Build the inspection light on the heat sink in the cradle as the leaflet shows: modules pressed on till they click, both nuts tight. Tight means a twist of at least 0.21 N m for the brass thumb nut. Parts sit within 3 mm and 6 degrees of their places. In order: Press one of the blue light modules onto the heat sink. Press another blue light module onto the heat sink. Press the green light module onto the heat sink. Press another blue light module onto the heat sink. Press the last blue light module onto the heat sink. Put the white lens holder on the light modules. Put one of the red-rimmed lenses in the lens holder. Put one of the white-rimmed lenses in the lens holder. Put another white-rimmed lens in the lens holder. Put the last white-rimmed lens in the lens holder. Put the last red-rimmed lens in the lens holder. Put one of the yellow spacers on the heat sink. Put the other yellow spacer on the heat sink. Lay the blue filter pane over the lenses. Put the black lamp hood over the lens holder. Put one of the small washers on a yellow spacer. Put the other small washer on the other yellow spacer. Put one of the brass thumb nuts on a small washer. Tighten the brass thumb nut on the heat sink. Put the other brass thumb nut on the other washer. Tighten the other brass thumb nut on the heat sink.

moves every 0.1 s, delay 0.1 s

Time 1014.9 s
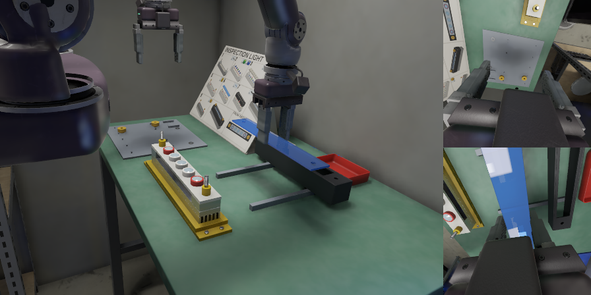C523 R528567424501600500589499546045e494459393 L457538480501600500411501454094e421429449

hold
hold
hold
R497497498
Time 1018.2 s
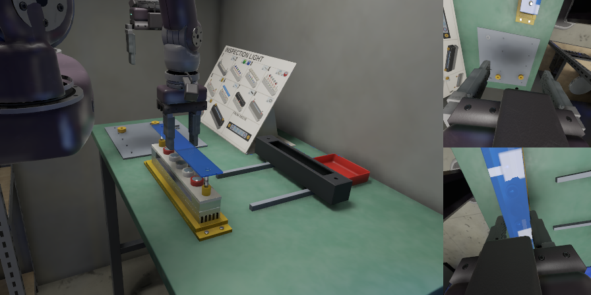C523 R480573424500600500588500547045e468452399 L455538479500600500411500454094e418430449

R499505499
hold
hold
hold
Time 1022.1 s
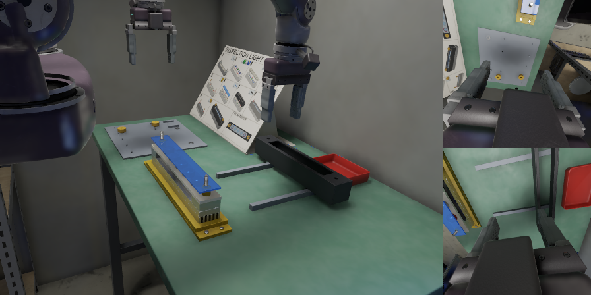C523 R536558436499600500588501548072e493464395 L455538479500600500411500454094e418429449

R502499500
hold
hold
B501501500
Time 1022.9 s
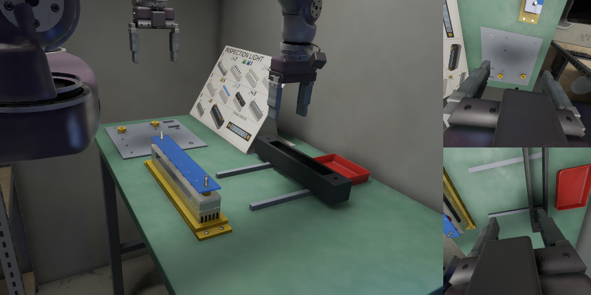C523 R540557438500600501588500548072e497465399 L457538481500600500411500454094e421429452

B532516499
B519509500
hold
hold
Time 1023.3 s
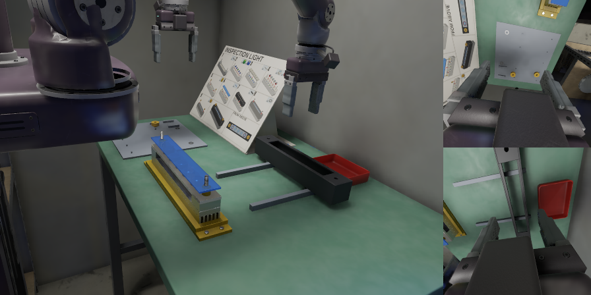C523 R551559453499600499588501548072e505465410 L468539496499600499411499455094e429429463

hold
hold
hold
hold
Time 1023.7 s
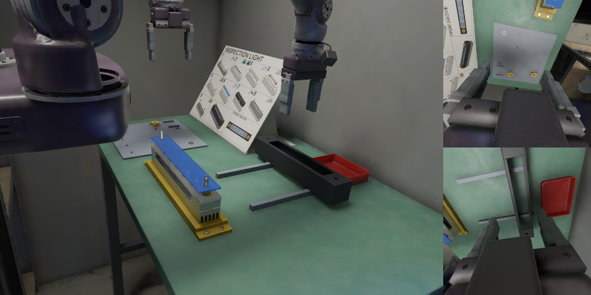C523 R549558450500600500588500548072e505465410 L466538493500600500411500455094e429429463

hold
hold
hold
hold
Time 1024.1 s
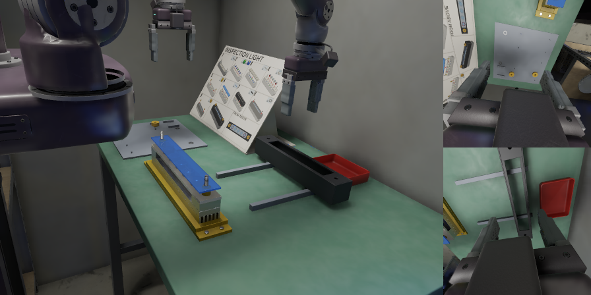C523 R549558450500600500588500548072e505465410 L466538494500600500411500455094e429429463

R501507499
R503515498
R504528496
R504538495
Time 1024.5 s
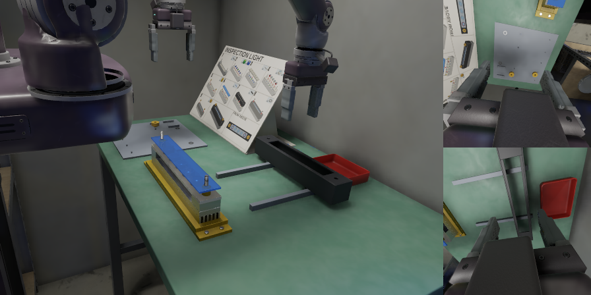C523 R550562450499600500588500548072e506467410 L467538494500600500411500455094e429429463

R503544494
R503543495
R501537497
R500529499500500499500
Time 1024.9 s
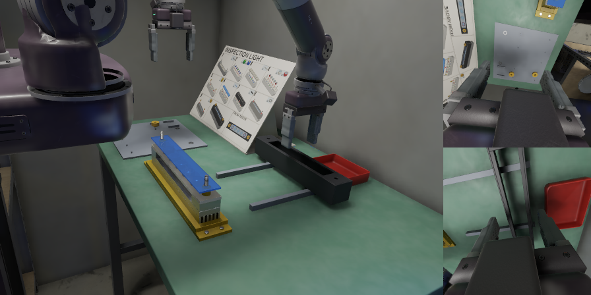C523 R552580448499600500588501548072e510478412 L466538494500600500411500455094e429429463

R500524499
R499521499
R499516499
R499510499
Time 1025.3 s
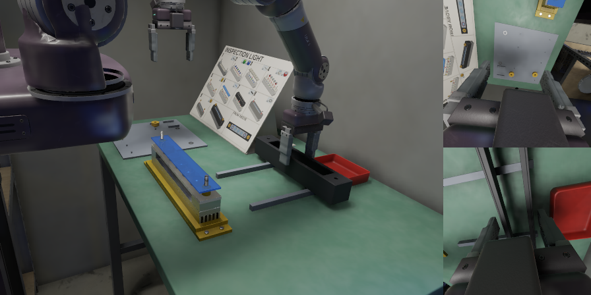C523 R552590448499600500588501548072e512487413 L466538494500600500411500455094e429429463

R499505499
hold
hold
R500499499500500500460
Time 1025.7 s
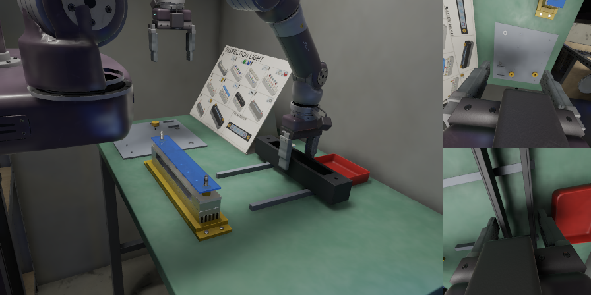C523 R552592448500600500588500548072e512490414 L466538494500600500411500455094e429429463

R500499499500500500460
R499499499500500500460
R499501499500500500490
R499501499500500500490
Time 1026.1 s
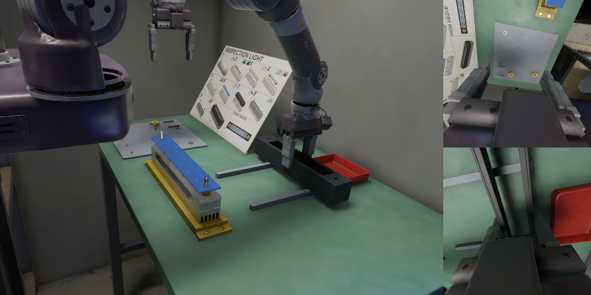C523 R552592448500600500588500548053e512489414 L466538494500600500411500455094e429429463

R499501499500500500490
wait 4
R499492499
R499482499
R500464499
R498450498
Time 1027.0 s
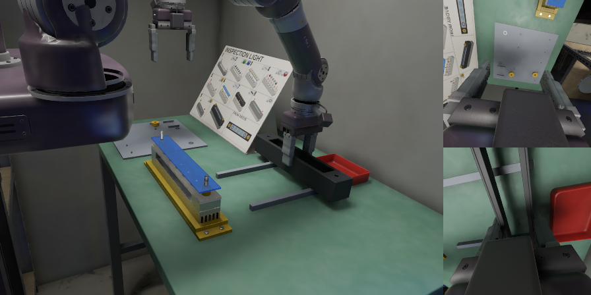C523 R552590448500600500588500548053e512487413 L467538494500600500411500455094e429429463

R493444494
R487449489
R480463483
R476478480
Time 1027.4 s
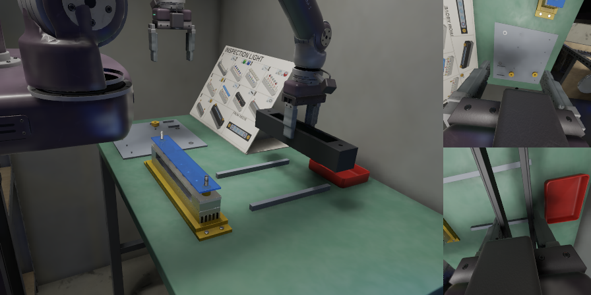C523 R549569446501600500588499548053e507469410 L466538494500600500411500455094e429429463

R478490483
R485495488
R493498494
hold
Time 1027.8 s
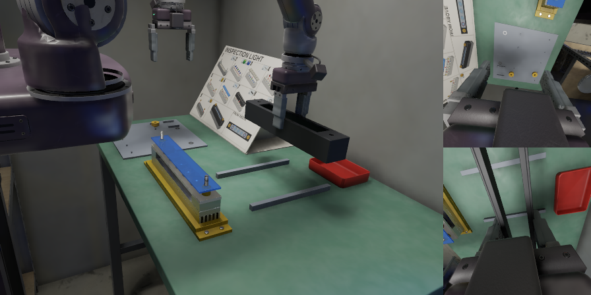C523 R542563440500600500588500548053e502459406 L466538494500600500411500455094e429429463

hold
hold
B499500500
B491496500
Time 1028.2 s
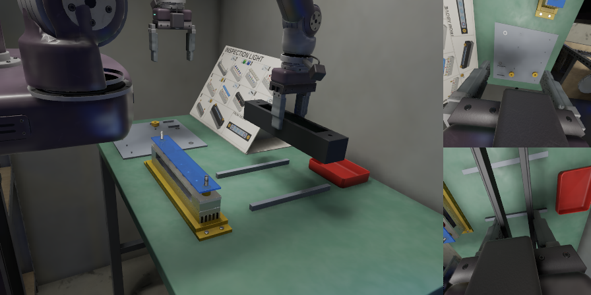C523 R541563440500600500588500548053e502459406 L467538494500600500411500455094e429429463

B478489500
B466483501
B462481501
B468484500
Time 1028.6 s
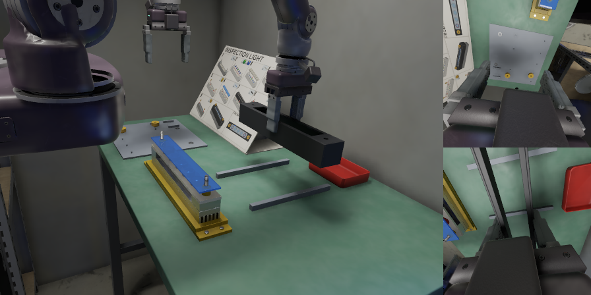C523 R536564434500600499588501548053e497458399 L462539488499600499411499454094e423429456

B481491500
hold
hold
hold
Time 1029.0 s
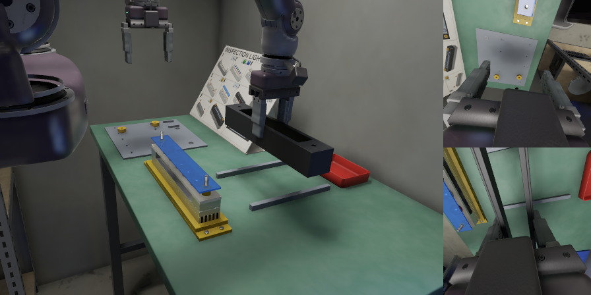C523 R528562423501600501588499548053e491459391 L453537476500600501411501454094e418430448

hold
hold
hold
hold
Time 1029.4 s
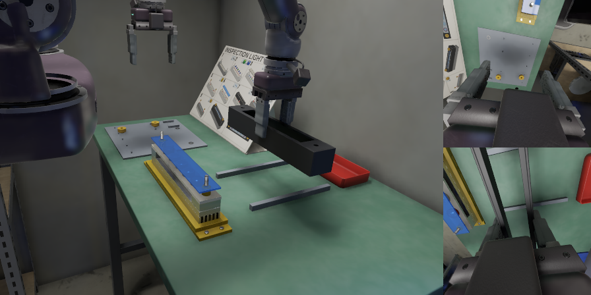C523 R530563425500600500588500548053e491459391 L455538479500600500411500454094e418429448

hold
hold
hold
R492498500
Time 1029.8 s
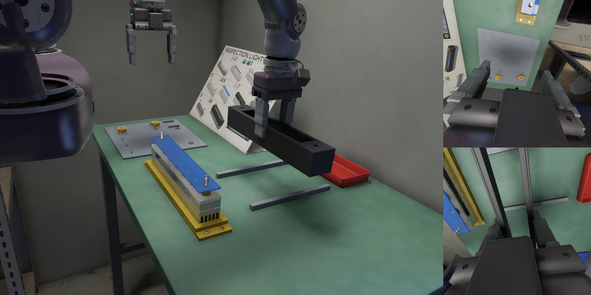C523 R530563425500600500588500548053e491459391 L455539479500600500411500454094e418430448

R483499501
R470500505
R460501508
R454502510
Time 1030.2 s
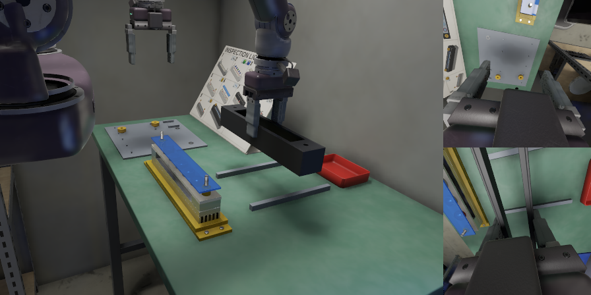C523 R523564426500600500588500548053e488457392 L455538479500600500411500454094e418429448

R453501509
R458501507
R466500506
R476500504
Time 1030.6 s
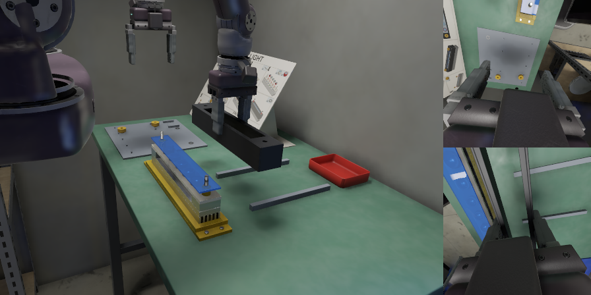C523 R505565431501600500588500548053e478453396 L455538479500600500411500454094e418429448

R484500502
R491499501
R494499500500501500500
R496499499
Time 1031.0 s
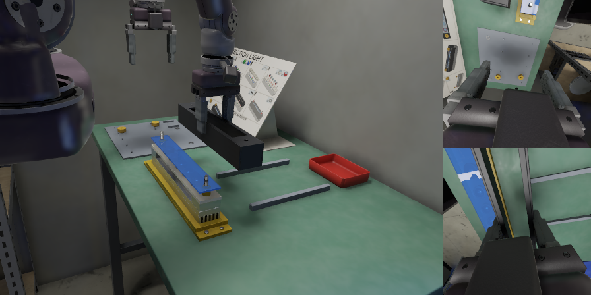C523 R498565432500600500588500548053e474452397 L455538479500600500411500454094e418429448

R498499499
hold
hold
R493499495
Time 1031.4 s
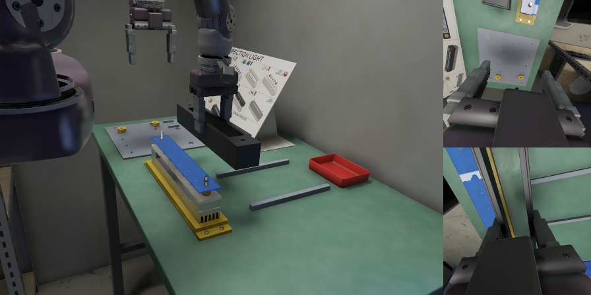C523 R497565433500600500588500547053e474452397 L455538479500600500411500454094e418429448

R485500491
R473501485
R465502481
R467505481
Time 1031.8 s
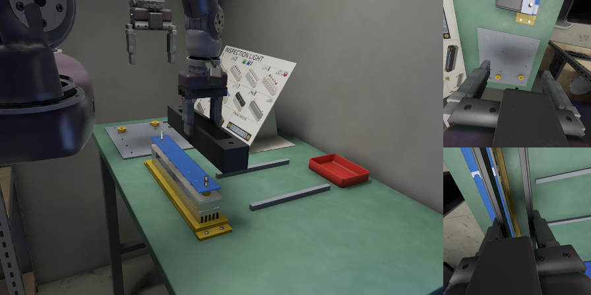C523 R489566429501600500588500547053e471450396 L455538479500600500411500454094e418429448

R474507484500499501500
R485511491
R495514496
R499512499
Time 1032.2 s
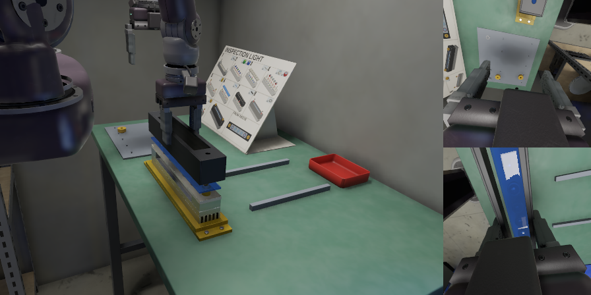C523 R480570424500600500588500548053e466449396 L455538479500600500411500454094e418430449

R500508499
R499506499
R499504499
R499502498
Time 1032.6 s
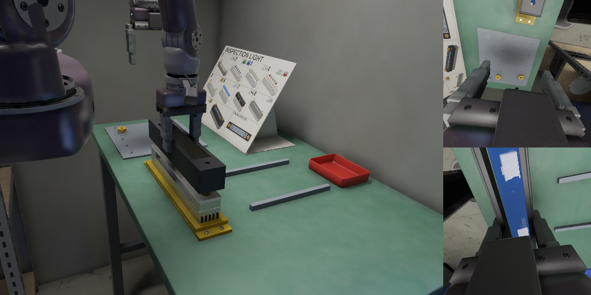C523 R480574424499600501588500548053e468453398 L455538479500600500411500454094e418429448

hold
R500499499
R500499499
R500500499
R499505499
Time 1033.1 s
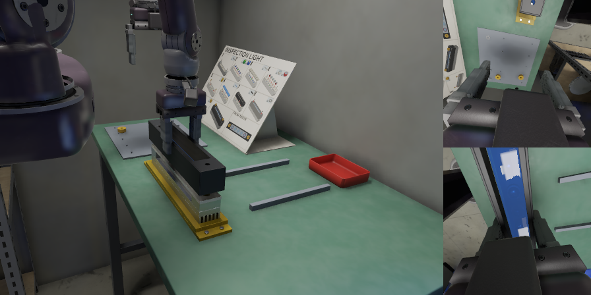C523 R480575424500600500588500548053e468453399 L455538479500600500411500454094e418430448

R499510499
R499511499
R499509499
R499507498
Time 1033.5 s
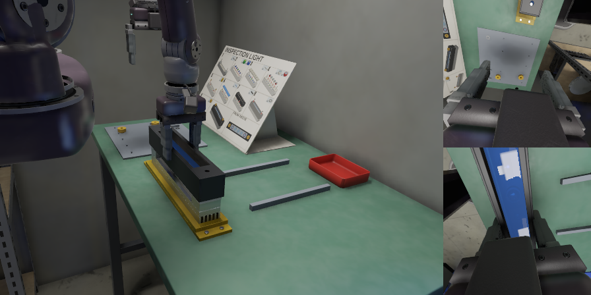C523 R480579424500600500588500548053e469456401 L455538479500600500411500454094e418429448

R499505498
hold
R500500499
hold
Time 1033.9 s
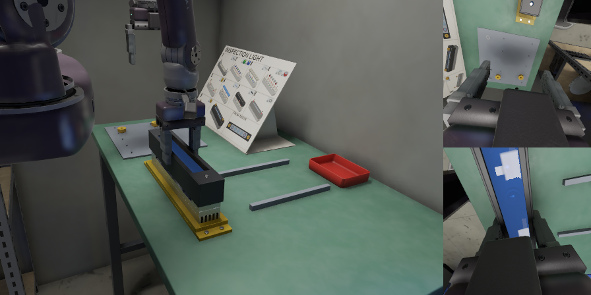C523 R480581424500600500588500548053e469458402 L455538479500600500411500454094e418429448

hold
R499504499
R499509498
R499510498
